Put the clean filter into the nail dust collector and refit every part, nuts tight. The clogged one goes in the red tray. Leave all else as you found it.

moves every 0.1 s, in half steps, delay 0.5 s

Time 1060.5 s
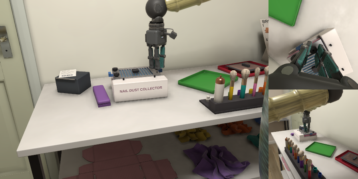C522 R521567490500600500439500421022e638483492

hold
R500504500
R500508500
R500510500
R500510500
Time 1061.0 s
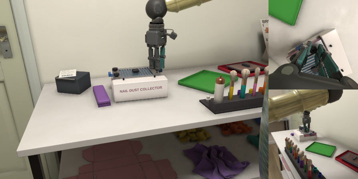C522 R521567490500600500439500421022e638483492

R500510500
R498510498
hold
hold
R500504500500532500500
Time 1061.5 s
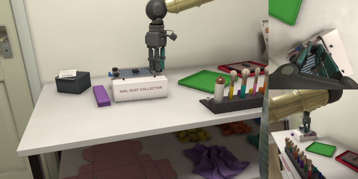C522 R521569490500600500439500421022e638483492

R500504500500566500500e497488495
R500504500500586500500
R500504500500598500500e493480493
R498504500500602498500
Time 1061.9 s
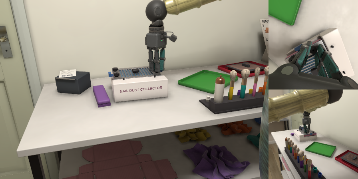C522 R521570490500600500439500421022e638483492

R498504500500604500500e490474490
R498504500500604500500e492476490
R498504500500604498500e488474490
R498504500500604498500
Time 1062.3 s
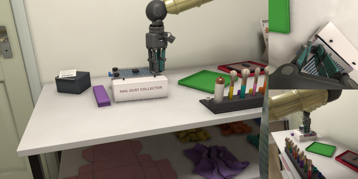C522 R522570490500600500405500469022e637479490

R498504500500604500500e486468485
R498504500502604500500e486470485
R498504500502606498500
R498504500500608500500e479464480
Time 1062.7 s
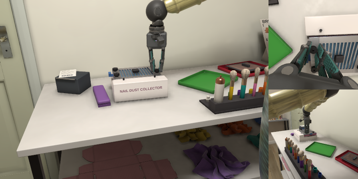C522 R522570490500600500411500545022e635474488

R498504500500610500500e481466480
R498504502500610500500
R498504502500608500500e474460473
R498504502502608498500e472462473
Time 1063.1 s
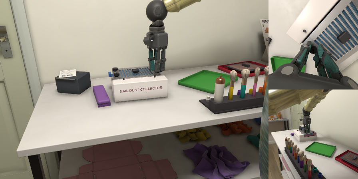C522 R522570490500600500460500592022e632466485

R498504502500610498500
R498504502500610500500e464454465
R498504502502608500500e462454461
R498504502502608498500e459456458
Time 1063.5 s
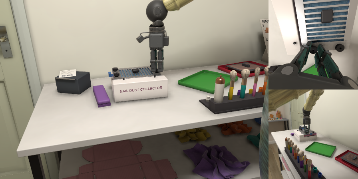C522 R522570490500600500540501592022e628457479

R498504502502610498500
R498504502502610500500e452456451
R498502502502608500500
R499502504500608500500e446460448
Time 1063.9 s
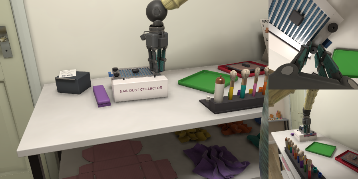C522 R522570489500600500597501524022e621448472

R500502502500610498500e445464445
R500502502502610498500
R500502502502608498500e438470438
R500502502502608498500
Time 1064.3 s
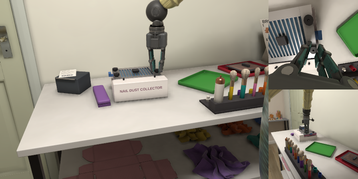C522 R522570489500600500589500453022e612438462

R500502502500608500500
R500502502502596500500e427482428
R500502502502580498500e415488418
R498502502502560498500e415494418
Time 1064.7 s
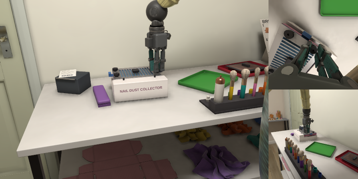C522 R521570489500600500526500403022e600431450

R498500502502530498500
Re478502478
hold
hold
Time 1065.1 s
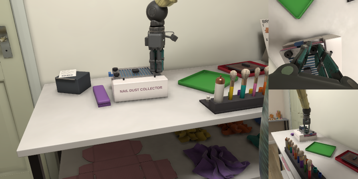C522 R522571489499600499453499412022e585427435

R498500500500500500500
hold
hold
hold
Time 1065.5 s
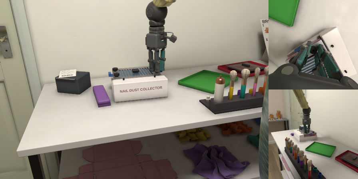C522 R522571489500600499436499424022e579427428

R500500500500500500500
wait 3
R500500500500500500510
R498500500500498500500
R498500502502496500500e488500490
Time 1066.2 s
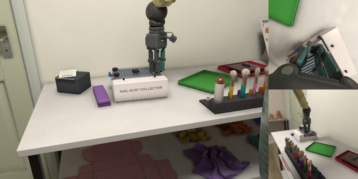C522 R522571489500600499435499424022e578427428

Re488500488
R500500498500496500500
R500500498500472500500e506500503
R500498500500440500500
R500496500500416498500
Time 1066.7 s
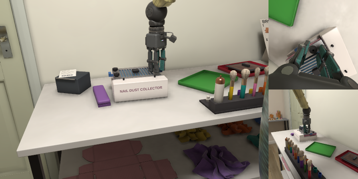C522 R521571490500600500436500423032e577427428

R502496500500400500500e557502557
R500498500500394500500e565506566
R500500500500394500500
R500500500500394500500
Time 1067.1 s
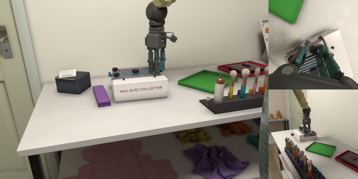C522 R521571489500600500455500411032e579427429

R500500498498394500500e562522564
R500500500498394500500
R502500502500394500500e558532561
R500500498500392500500
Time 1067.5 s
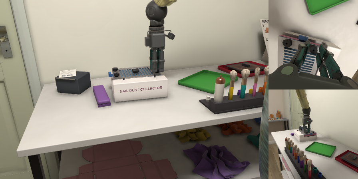C522 R521570490500600500532500405032e592428441

R498500498500392500500e555538557
R500500500500394500500
R500500500500394500500e548544551
R500500498500394500500
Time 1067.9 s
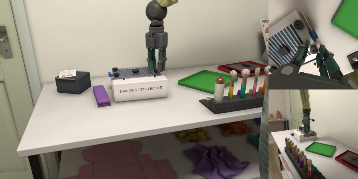C522 R521570490500600500591500459032e605433455

R500502498498394500500e541546546
R498500500498392500500
R500500500500392500500e534548539
R500500498500394500500
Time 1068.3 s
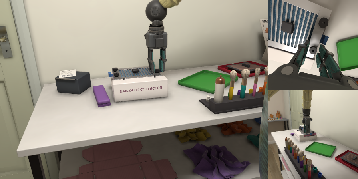C522 R521570490500600500592500539032e616442466

R500500498500394500500e529546534
R498500500500392500500
R500502500500392500500e522542526
R500500500500394500500
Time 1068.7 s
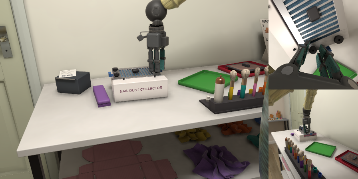C522 R521570490500600500524500597032e624452476

R500500498500394500500e520540522
R498500498498394500500
R498500500498396500500e515536519
R500500500500398500500
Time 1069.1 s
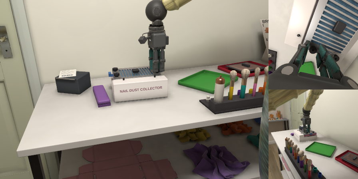C522 R521570490500600500455500589032e630462482

R500502498500398500500e514532515
R498500500500398502500
R500502500498398502500e512530512
R500502500500406500500e510530512
